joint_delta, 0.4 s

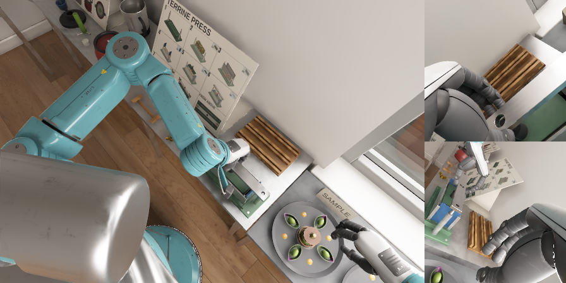R joints 74 78 -47 101 127 -70 -50, 479 -315 205, 9 26 -96, 34 90 28, 17, tips 15 31 125, 24 62 126, 6 63 125. L joints 112 15 -96 119 61 -91 104, 459 -2 132, -1 0 -100, -100 1 1, 25, tips 15 -27 124, 23 -67 125, 7 -67 125. Torso joints 214. Base. Camera 233 -136 788, 31 31 -90, 73 -68 2

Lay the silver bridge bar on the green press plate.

R500500500500500500500501t500500500i500500500m500500500 L489498490500485503506485t501485496i499506498m500509497 B500500500
